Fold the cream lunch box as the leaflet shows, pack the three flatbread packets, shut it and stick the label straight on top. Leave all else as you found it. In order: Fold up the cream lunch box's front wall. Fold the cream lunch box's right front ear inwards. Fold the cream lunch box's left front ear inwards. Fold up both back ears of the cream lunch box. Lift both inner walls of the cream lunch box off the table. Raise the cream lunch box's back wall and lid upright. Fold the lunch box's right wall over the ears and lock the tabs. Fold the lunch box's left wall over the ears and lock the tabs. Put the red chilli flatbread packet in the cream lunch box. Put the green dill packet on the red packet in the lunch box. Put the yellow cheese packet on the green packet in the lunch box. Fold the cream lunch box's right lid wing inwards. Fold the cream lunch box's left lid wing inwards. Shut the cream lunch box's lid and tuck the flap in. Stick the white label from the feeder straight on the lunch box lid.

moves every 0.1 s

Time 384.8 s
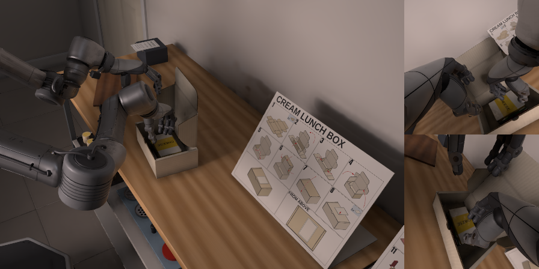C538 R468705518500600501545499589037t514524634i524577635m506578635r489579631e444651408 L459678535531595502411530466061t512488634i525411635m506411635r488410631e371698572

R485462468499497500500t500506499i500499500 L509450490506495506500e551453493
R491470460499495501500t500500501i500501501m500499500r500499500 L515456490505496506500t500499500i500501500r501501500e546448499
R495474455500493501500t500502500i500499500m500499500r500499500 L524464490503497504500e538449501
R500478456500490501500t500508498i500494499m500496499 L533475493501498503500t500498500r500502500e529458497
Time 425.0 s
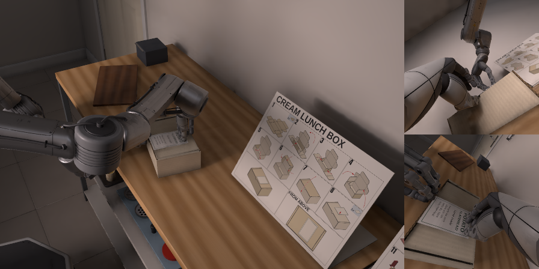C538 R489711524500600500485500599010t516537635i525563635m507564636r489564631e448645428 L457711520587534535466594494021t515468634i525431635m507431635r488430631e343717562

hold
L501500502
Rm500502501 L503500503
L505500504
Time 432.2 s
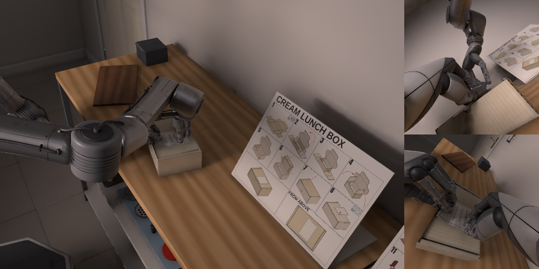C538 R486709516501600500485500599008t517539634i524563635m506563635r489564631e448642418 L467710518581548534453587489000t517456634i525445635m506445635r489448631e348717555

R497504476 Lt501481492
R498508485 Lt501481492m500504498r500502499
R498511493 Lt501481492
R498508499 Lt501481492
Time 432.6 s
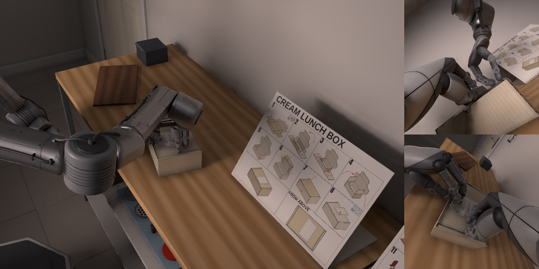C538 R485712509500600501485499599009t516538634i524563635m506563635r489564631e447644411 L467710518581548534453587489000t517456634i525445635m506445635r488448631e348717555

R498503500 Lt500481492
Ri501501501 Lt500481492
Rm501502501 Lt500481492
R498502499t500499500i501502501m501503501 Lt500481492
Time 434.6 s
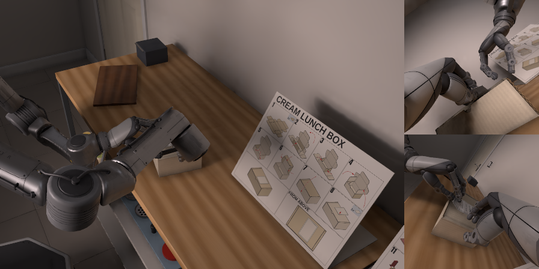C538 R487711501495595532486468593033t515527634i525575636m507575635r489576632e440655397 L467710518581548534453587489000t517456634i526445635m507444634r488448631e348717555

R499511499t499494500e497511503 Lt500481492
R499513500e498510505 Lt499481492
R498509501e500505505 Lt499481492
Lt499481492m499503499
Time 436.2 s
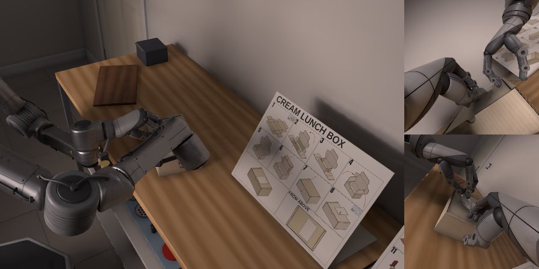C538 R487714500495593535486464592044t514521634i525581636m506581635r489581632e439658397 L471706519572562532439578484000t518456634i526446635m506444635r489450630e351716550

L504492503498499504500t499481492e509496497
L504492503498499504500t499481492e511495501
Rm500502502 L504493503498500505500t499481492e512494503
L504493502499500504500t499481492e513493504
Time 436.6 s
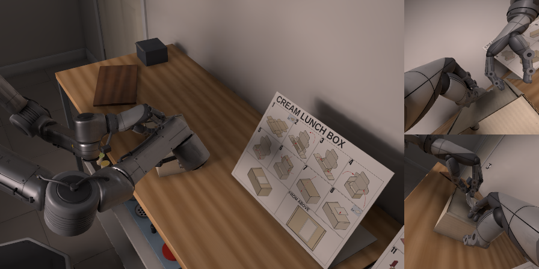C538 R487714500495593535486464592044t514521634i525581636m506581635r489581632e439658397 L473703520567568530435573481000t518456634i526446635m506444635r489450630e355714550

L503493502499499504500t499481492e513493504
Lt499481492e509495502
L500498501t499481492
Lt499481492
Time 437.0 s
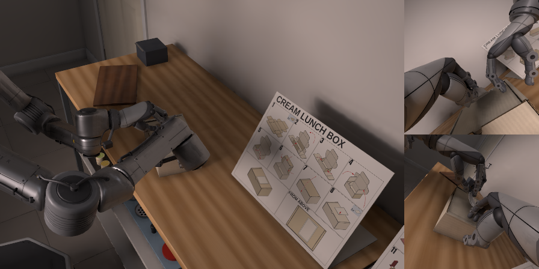C538 R487714500495593535486464592044t514521634i525581636m507581635r489581632e439658397 L473701520564570530432571480000t518456634i526446635m506444635r489450630e358713551

Lt499481492
R499503502 Lt499481492
R499496502 Lt499481492
R499486502498500500500t500502500i500498500m500499501r500498500 Lt499481492
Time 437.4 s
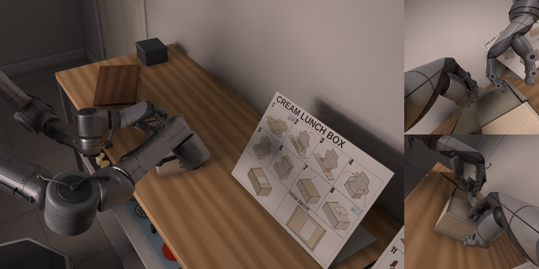C538 R487714500495594535486465593045t514521634i525581636m507581636r489581632e439658397 L474701520564570530432571480000t518456634i526446635m506444635r489450630e358713551

R504474502497500499500t501505500i500494500m500494499r500494500 Lt499481492
R509465501496500499500t501508500i500491500m500490499r500491500 Lt499481492
R514459501494500499500t502510500i500489500m500489499r500489500 Lt499481492
R517459502494500499500t502510500i500489499m500489499r500489500e512472515 Lt499481492
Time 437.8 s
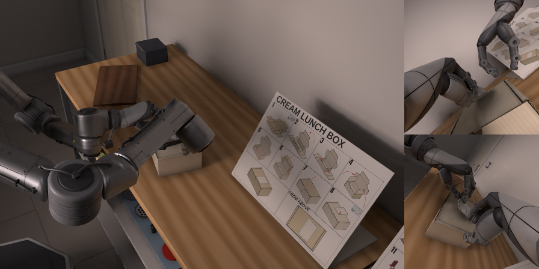C538 R491701501496595529485470594028t515528634i525572636m506573636r489573632e442649398 L474701520564570530432571480000t518456634i526446635m506444635r489450630e358713551

R512473502496500500500t502510500i500494499m500494499r500494500e509479513 Lt499481492
R503489502498500500500t500503500i500495500m500495500r500495500e504492507 Lt499481492
Rt500503500m500497500 Lt498481492m500504498
Rt500503499i499499500m500499500 Lt498481492
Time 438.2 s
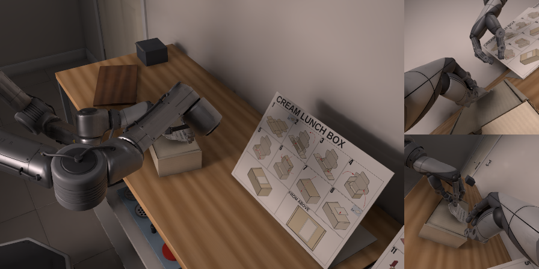C538 R494694501496597526485474595013t516536634i525564635m506565635r489565632e444644401 L474702520564570530432571480000t518456634i526446635m506444635r489450630e358713551

Rt501514495i499493497m500496498 Lt498481492i496512494
Rt500501500i500499500m500499500 Lt498481492
Rt500504499i500497499m500498499 Lt498481492
R498500502t500508497i499494498m500497499 Lt498481492i495512495
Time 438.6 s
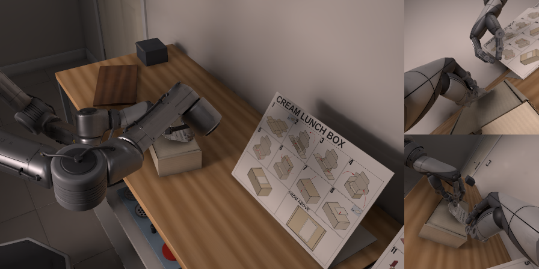C538 R494694501496597526485474595005t517541633i525561635m507563635r489564632e444644401 L474701520564570530432571480000t518456634i527446635m507443635r489450630e358713551

Rt499496502i500502501m500501501 Lt498481492
R498499501t499498501i500502501m500501501 Lt498481492
Rt498492503i501505502 Lt498481492
Lt498481492i498512495
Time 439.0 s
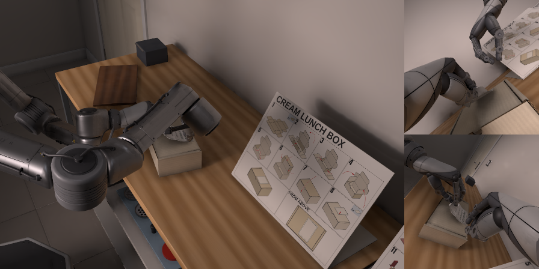C538 R494695501496597526485474595005t517541633i524562635m507563635r489564632e444644401 L474701520564570530432571480000t518456634i524445635m507444635r489450630e358713551

L498501499500500498500t498484494i499511496
Rm500501500 L496503497502500495500t497486495i499510496m500503499r500499501
L495506496503499492500t497488495i499509496
L495506495503499491500t497488496
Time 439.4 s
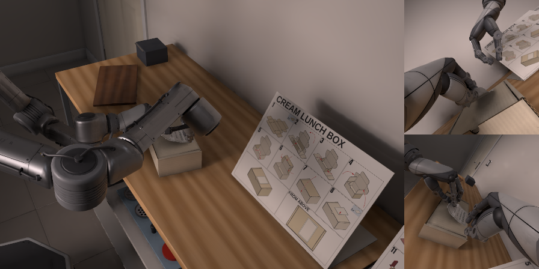C538 R494695501496597526485474595010t516538634i525563636m507563635r489564632e444644401 L473703519568565532437575481000t517457634i525446635m507443635r489449631e357714551

L495506495503499491500t497489496i498507497
L495506495504499491500t497489496r500501500
L495508495504500490500t497489496i498506498m499503499
L494508497504501489500t496490496
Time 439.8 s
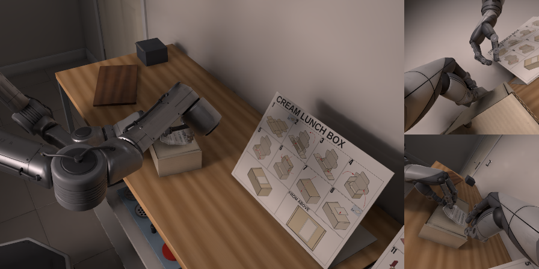C538 R494695501496597526485474595010t516538635i525563636m507564635r489564632e444644401 L472705517576553537448584485000t517457634i525445635m507443635r489449631e355714552

L493509498505501489500t496490496
L493509499505501488500t496490496
L495507499504501490500t496490496
Lt496490496
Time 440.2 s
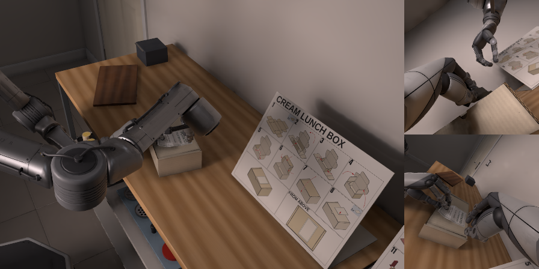C538 R494695501496597526485474595010t516538635i525563636m507564635r489564632e444644401 L469708516584538539462592491000t517457634i525446636m506444635r489450631e355714555

Lt496490497
Lt496490497
Lt496490497i499505498
L498500501t496490496
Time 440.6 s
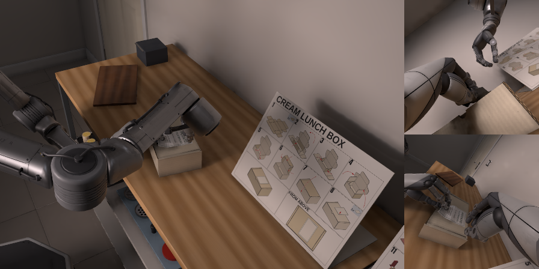C538 R494695501496597526485474595010t516538635i525563636m507564635r489564632e444644401 L470709516584537539463593492000t517457634i525445636m506444635r489450631e355714556

Lt496490496m500503498
L498500501t496490496
Lt496490497r500501499
Lt496490497
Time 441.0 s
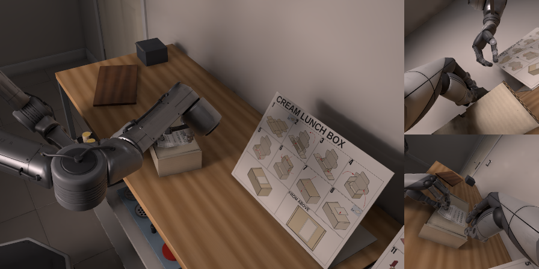C538 R494695501496597526485474595010t516538635i525563636m507564635r489564632e444644401 L469709516584537539463593492000t517457634i525445636m506444635r488450631e354714556

Lt496490497
Lt496490497
R497500503499500500500 Lt496490497
R493507519494500499500 L499499502t496490497
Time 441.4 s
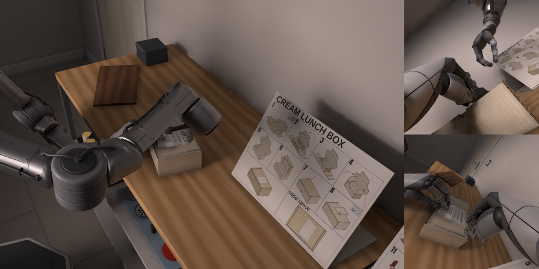C538 R494695502496597525485474596010t516538635i525563636m507564635r489564632e444644401 L469709516584537539463592492000t517457634i525445636m506443635r488450630e354714556

R489515537489500498500 L500499503t495490497
R486519547486500497500 Lt495491496r501500500
R486519546486500497500e510493550 Lt495491496
R488517537489500497500 Lt495491496
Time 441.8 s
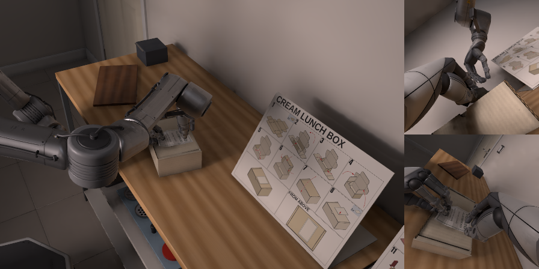C538 R489703518498600508484492598010t516537635i525563636m507564635r489564632e448642418 L470709517584537539463592492000t517457634i525445636m506444635r489450630e355714556

R491515526492501498500 Lt496490497m500502499
R495515513 Lt496490497r499500500
R498514505498500499500 Lt496490497
R498515500 Lt495490496
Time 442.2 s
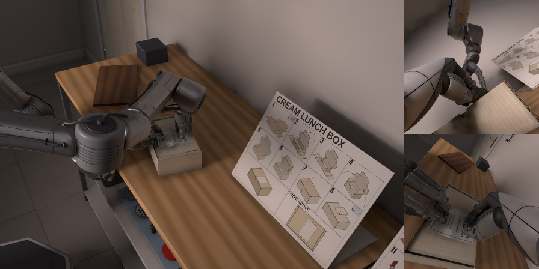C538 R487710524499600500485500599010t516537635i525563636m507564635r489564632e448643427 L470709516584537539463592492000t517457634i525445636m507443635r489449631e355714556

R498512500 Lt495490496
R499508500 Lt495491496
R499507500 Lt496490496
Rm500500501 Lt496490496i498507497
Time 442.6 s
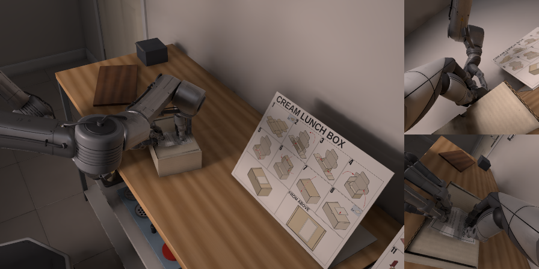C538 R487711524500600500485500599009t516538634i525563635m507563635r489564632e448644427 L469709517584537539463593492000t517457634i525445636m506444635r488449631e355713556

Lt496490497
R499506500 Lt496490497
R499502499 Lt496490497
R499496499 Lt496490496
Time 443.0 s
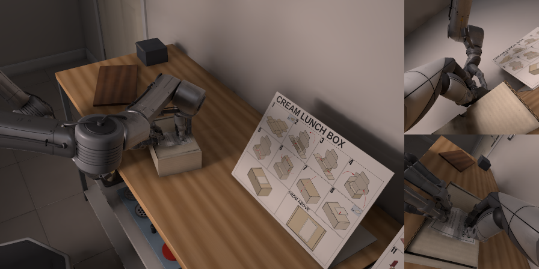C538 R487711524500600500485500599009t516537634i525563635m506563635r489564632e448644427 L469709517584537539463593492000t517457634i524444636m506444635r488449631e355713556

R499490500 Lt496490496
R499486500 Lt495490496
R498489500 L498498501500501500500t496490497
L497498503500503500500t496490497
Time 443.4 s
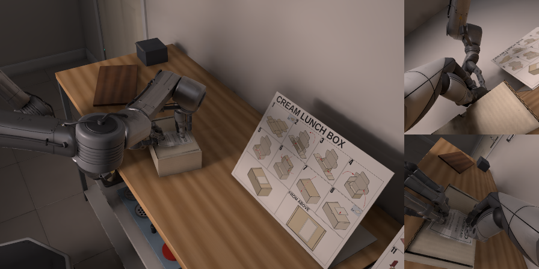C538 R487708524500600500485500599010t516537635i525563636m507564636r489564632e448642426 L470709516585537538463592492000t517457634i524445635m507444635r488449631e354714556

L497499504500503500500t496490497i499506498
L497499503500503500500t496490496
Lt495491496
L498499501t495491496
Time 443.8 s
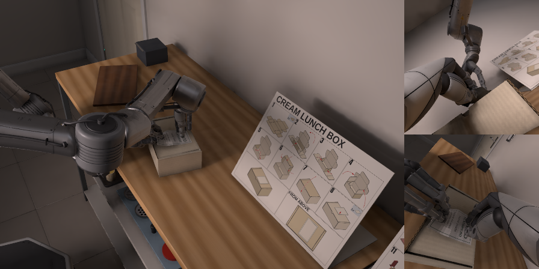C538 R487707524500600500485500599010t516537635i525563636m507564636r489564632e448642426 L469709517586538535462592493000t517457634i525445636m507444635r488449631e353713560

Lt496490497
Lt496490497
Lt496490497
Lt496490496
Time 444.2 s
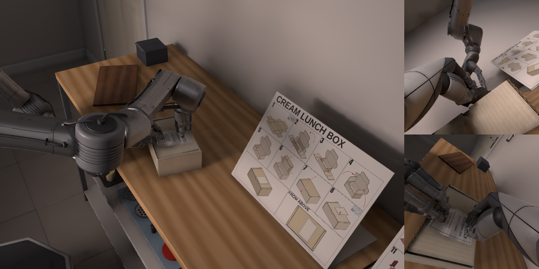C538 R487707524500600500485500599010t516537635i525563636m507564636r489564632e448642426 L469709518586538535462592494000t517457634i525445636m507443635r488449631e353713560

R499499500 L500499500t496490496
L500498499t496490496
Lt496490497
Lt496490497
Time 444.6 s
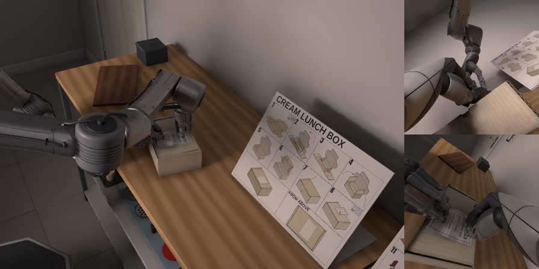C538 R487707524500600500485500599010t516537635i525563636m507564636r489564632e448642426 L469708517586538535462592494000t517457634i525445636m507443635r488449631e353713559

Lt496490497
Lt496490496
L499499501500501500500t495490496
L499500502500502500500t495490496
